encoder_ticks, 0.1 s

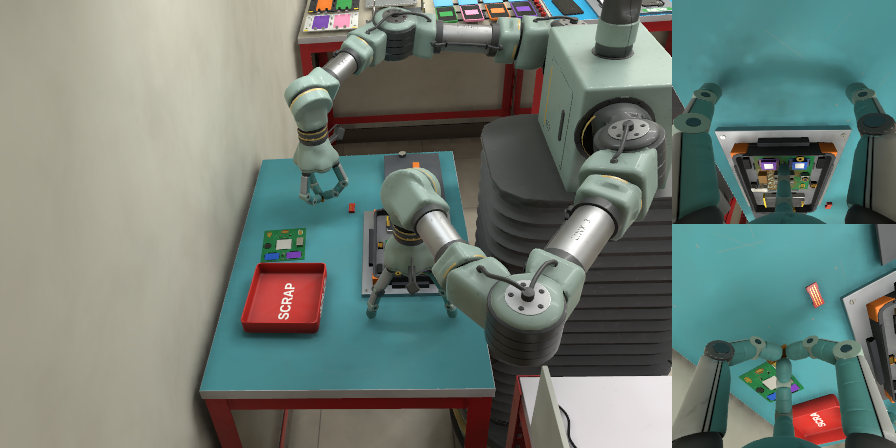R joints 98 7 -103 68 -108 99 89, 572 -11 53, -1 0 -100, -51 86 0, 7, tips 0 -11 132, 10 5 132, -11 6 132. L joints 77 59 -77 128 -130 113 61, 387 257 25, 1 -6 -100, 87 50 -2, 142, tips 0 82 147, 71 -41 147, -71 -41 146. Torso joints 254. Base. Camera 403 1055 825, 10 -78 -62, -99 -6 -9
3166,2130,873,2823,822,3169,3055,7,0,-11,132,10,5,132,-11,6,132,2923,2722,1176,3500,566,3329,2739,142,0,82,147,71,-41,147,-71,-41,146,254,0,0,2048

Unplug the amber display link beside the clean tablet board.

3130,2128,861,2778,813,3140,3027,0,0,-8,129,5,3,128,-4,3,128,2932,2703,1143,3501,528,3358,2747,133,0,82,147,71,-41,147,-46,-26,153,253,0,0,2048
